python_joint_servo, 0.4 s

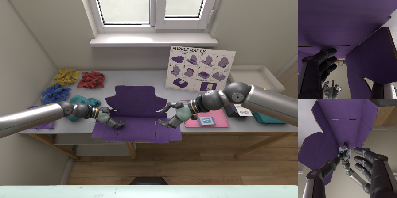R joints 59 61 -76 123 -45 3 -37, 432 -72 945, 8 73 -68, -100 3 -9, 35, tips 0 -27 145, 23 25 147, 0 25 146, -23 26 146. L joints 56 57 -94 88 -21 29 -59, 511 163 800, 14 -82 -56, 99 7 14, 54, tips 0 37 145, 23 -35 146, 0 -35 147, -23 -35 147. Torso joints 760. Base. Head 0 52. Camera 125 -1 1480, 62 0 -79, 0 -100 0
right.servo_j([1.030, 1.070, -1.321, 2.154, -0.779, 0.054, -0.649])
right.gripper.move(0.035)
right.move_thumb(0.000, -0.027, 0.145)
right.move_index(0.023, 0.025, 0.147)
right.move_middle(0.000, 0.025, 0.146)
right.move_ring(-0.023, 0.026, 0.146)
left.servo_j([0.976, 0.990, -1.647, 1.535, -0.374, 0.500, -1.032])
left.gripper.move(0.054)
left.move_thumb(0.000, 0.037, 0.145)
left.move_index(0.023, -0.035, 0.146)
left.move_middle(0.000, -0.035, 0.147)
left.move_ring(-0.023, -0.035, 0.147)
torso.move(0.760)
base.move(0.000, 0.000, 0.000)
head.move(-0.001, 0.908)

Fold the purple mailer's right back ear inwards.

right.servo_j([0.869, 1.090, -1.238, 1.815, -0.422, 0.568, -0.871])
right.move_thumb(0.000, -0.028, 0.145)
right.move_index(0.023, 0.025, 0.146)
right.move_middle(0.000, 0.026, 0.146)
right.move_ring(-0.023, 0.025, 0.147)
left.servo_j([0.950, 0.980, -1.656, 1.516, -0.343, 0.485, -1.062])
left.gripper.move(0.053)
left.move_thumb(0.000, 0.035, 0.145)
left.move_index(0.023, -0.043, 0.149)
torso.move(0.759)
head.move(-0.003, 0.906)
